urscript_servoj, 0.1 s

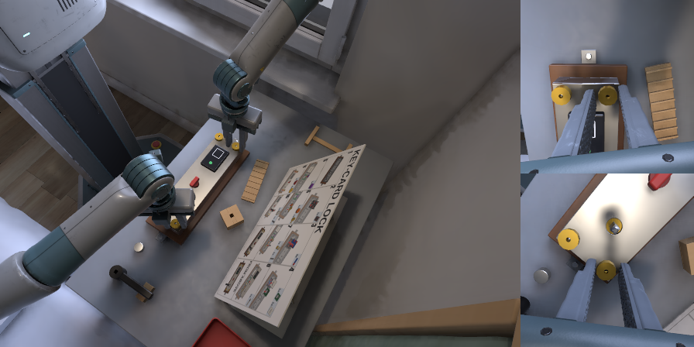R joints 38 34 -69 121 -132 100 132, 422 -136 68, 0 0 -100, 83 55 0, 30. L joints 89 25 -136 122 61 -53 -153, 421 141 72, 0 0 -100, 99 15 0, 31. Torso joints 776. Base. Camera 704 -259 852, -20 41 -89, 85 52 5
servoj([0.6702, 0.5950, -1.2081, 2.1130, -2.2967, 1.7406, 2.2972]) # right
rq_move(195) # right
servoj([1.5584, 0.4284, -2.3659, 2.1277, 1.0603, -0.9244, -2.6785]) # left
rq_move(194) # left
set_torso([0.776])
set_base([0.000, 0.000, 0.0000])

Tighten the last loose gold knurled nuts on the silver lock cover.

servoj([0.7727, 0.6196, -1.3434, 2.1129, -2.2502, 1.6593, 1.7685]) # right
rq_move(179) # right
servoj([1.4825, 0.4996, -2.2408, 2.1328, 1.0698, -1.0349, -2.3556]) # left
rq_move(179) # left
